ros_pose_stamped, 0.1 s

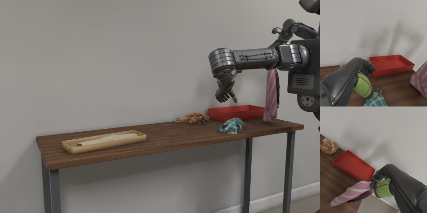R 407 -101 353, -4 1 -100, 100 -1 -4, 0, tips 16 45 121, 21 56 125, 4 54 124, -13 52 122, -28 53 109. L 407 200 161, 14 -70 -70, -98 -2 -18, 51, tips 15 -14 124, 21 -80 125, 4 -80 125, -13 -80 122, -28 -82 109. Base. Camera -851 1285 376, 88 -45 -16, -46 -89 0
right_pose: {position: {x: 0.4075, y: -0.1010, z: 0.3526}, orientation: {x: -0.711, y: -0.703, z: 0.012, w: 0.017}}
right_gripper: {position: 0.0000}
right_thumb: {thumb_x: 0.0159, thumb_y: 0.0454, thumb_z: 0.1215}
right_index: {index_x: 0.0205, index_y: 0.0563, index_z: 0.1249}
right_middle: {middle_x: 0.0045, middle_y: 0.0536, middle_z: 0.1240}
right_ring: {ring_x: -0.0125, ring_y: 0.0516, ring_z: 0.1221}
right_little: {little_x: -0.0279, little_y: 0.0529, little_z: 0.1093}
left_pose: {position: {x: 0.4073, y: 0.2000, z: 0.1609}, orientation: {x: 0.632, y: -0.670, z: 0.330, w: 0.208}}
left_gripper: {position: 0.0505}
left_thumb: {thumb_x: 0.0150, thumb_y: -0.0142, thumb_z: 0.1245}
left_index: {index_x: 0.0210, index_y: -0.0797, index_z: 0.1252}
left_middle: {middle_x: 0.0042, middle_y: -0.0797, middle_z: 0.1250}
left_ring: {ring_x: -0.0125, ring_y: -0.0798, ring_z: 0.1217}
left_little: {little_x: -0.0277, little_y: -0.0821, little_z: 0.1094}
base: {forward: 0.0000, left: 0.0000, turn_left: 0.000}

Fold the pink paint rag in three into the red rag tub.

right_pose: {position: {x: 0.4107, y: -0.1013, z: 0.3726}, orientation: {x: -0.710, y: -0.704, z: 0.009, w: 0.011}}
right_thumb: {thumb_x: 0.0171, thumb_y: 0.0590, thumb_z: 0.1153}
right_index: {index_x: 0.0200, index_y: 0.0452, index_z: 0.1207}
right_middle: {middle_x: 0.0047, middle_y: 0.0503, middle_z: 0.1225}
right_little: {little_x: -0.0277, little_y: 0.0534, little_z: 0.1093}
left_pose: {position: {x: 0.4070, y: 0.2000, z: 0.1611}, orientation: {x: 0.632, y: -0.670, z: 0.330, w: 0.208}}
left_gripper: {position: 0.0507}
left_thumb: {thumb_x: 0.0143, thumb_y: -0.0135, thumb_z: 0.1244}
left_index: {index_x: 0.0217, index_y: -0.0796, index_z: 0.1259}
left_ring: {ring_x: -0.0125, ring_y: -0.0797, ring_z: 0.1219}
left_little: {little_x: -0.0272, little_y: -0.0812, little_z: 0.1088}
